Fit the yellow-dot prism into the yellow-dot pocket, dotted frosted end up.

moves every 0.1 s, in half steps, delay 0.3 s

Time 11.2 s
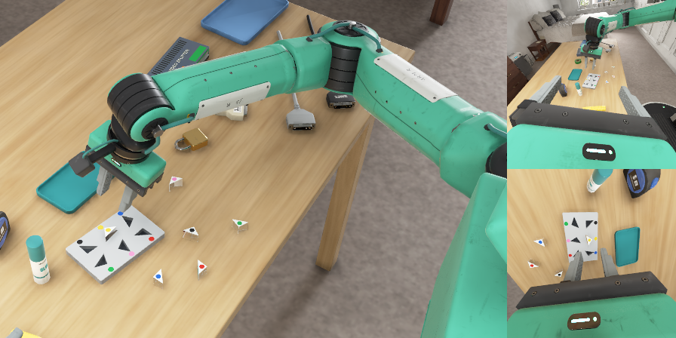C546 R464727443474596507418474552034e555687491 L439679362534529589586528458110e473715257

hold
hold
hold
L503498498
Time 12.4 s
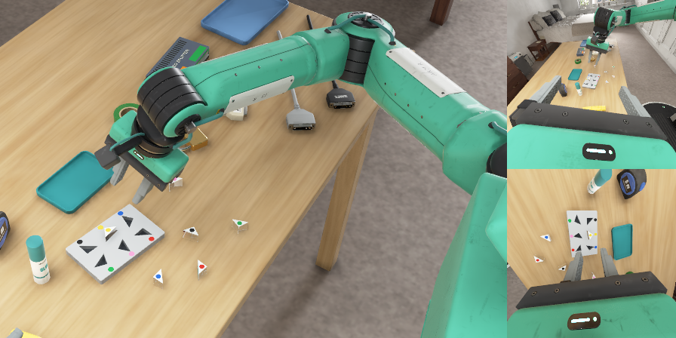C546 R469721442468594510420468551034e559685493 L439679361534529589586528458110e473715257

hold
hold
hold
hold
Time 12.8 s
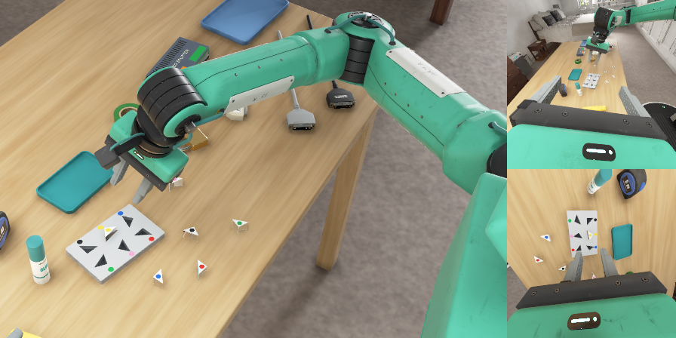C546 R469721442468594510420468551034e559685493 L439679361534529589586528458110e473715257

done
